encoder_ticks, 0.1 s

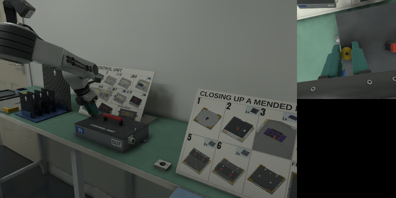R joints 72 95 -111 121 -106 46 24, 737 -49 87, 36 22 -91, 51 -86 -1, 23. Torso joints 448. Base. Camera 523 -1056 452, 43 86 -29, 89 -45 1
2870,3132,789,3422,839,2574,2317,23,448,0,0,2048

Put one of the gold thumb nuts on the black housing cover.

2870,3129,788,3421,838,2573,2315,0,448,0,0,2048
